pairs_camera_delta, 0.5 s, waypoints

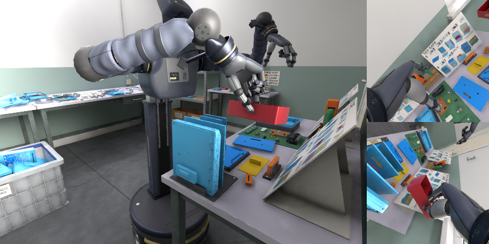R 171 -36 471, 35 93 -5, 67 -21 71, 0, tips 16 43 123, 23 54 126, 6 53 125, -10 42 56, -22 40 51. L 421 -260 839, 0 96 30, -57 -24 79, 96, tips 15 12 123, 23 -106 124, 6 -106 125, -10 -40 66, -22 -39 59. Base. Camera 381, -1 -96 -30

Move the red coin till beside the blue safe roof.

R: position x=+29 y=-14 z=+120 rotation rx=+0.3 ry=-0.1 rz=+0.0 grip=+1 thumb thumb_x=+5 thumb_y=+40 thumb_z=-27 index index_x=-6 index_y=-26 index_z=-15 middle middle_x=-2 middle_y=-20 middle_z=-14 ring ring_x=+0 ring_y=+1 ring_z=-1 little little_x=+0 little_y=+0 little_z=+0 | L: position x=+0 y=+0 z=+0 thumb thumb_x=+0 thumb_y=+0 thumb_z=+0 index index_x=+0 index_y=+0 index_z=+0 middle middle_x=+0 middle_y=+0 middle_z=+0 ring ring_x=+0 ring_y=+0 ring_z=+0 little little_x=+0 little_y=+0 little_z=+0 | base forward=+0 left=+0 turn_left=+0.0
